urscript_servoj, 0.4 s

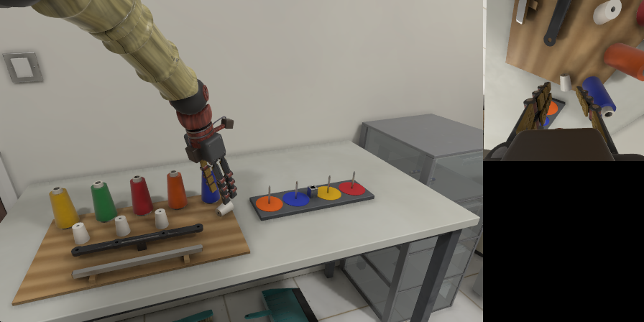R joints 30 -7 55 79 -11 41 -141, 520 -327 95, 13 -22 -97, 88 47 0, 55. Torso joints 105. Camera -155 -194 506, 87 -25 -43, -29 -96 -2
servoj([0.5285, -0.1223, 0.9548, 1.3745, -0.1985, 0.7157, -2.4551])
rq_move(148)
set_torso([0.105])

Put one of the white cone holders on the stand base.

servoj([0.4592, -0.3086, 1.0879, 1.4948, -0.5096, 0.5113, -2.1727])
rq_move(149)
